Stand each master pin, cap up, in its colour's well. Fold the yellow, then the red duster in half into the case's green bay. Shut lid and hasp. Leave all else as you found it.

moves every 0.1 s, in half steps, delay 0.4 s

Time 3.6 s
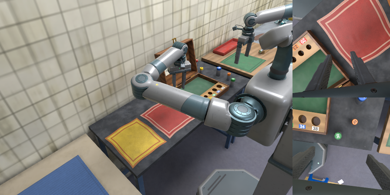C538 R653681569500600499574500567128e732597544 L537693509500600501402500480046e488638444

L436510381498548500500
L436510381498546500500e479514363
L434510381498546498500
L434508381500548500500
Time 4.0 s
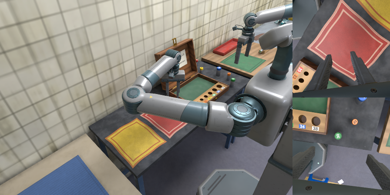C538 R652681569500600499574500567128e732597544 L526695490500600501400500508046e479642423

L434508381500548500500
L434508381500548500500
L436510383498548500500
L436510385498548500500
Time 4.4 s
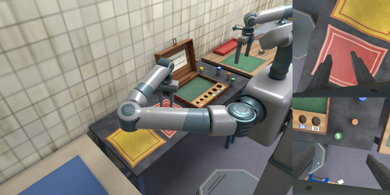C538 R652681569500600499574500567128e732597544 L515697471500600500406500534046e475645400

L442508394498544500500
L450508409500536500500
L469504439500524500500
L483502467
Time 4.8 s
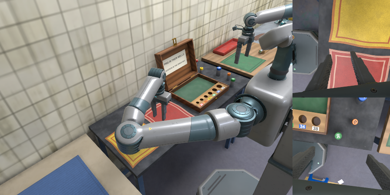C538 R652681568500600499574500567128e732597544 L504699452500600501419500559046e476648375

hold
L499498496
hold
hold
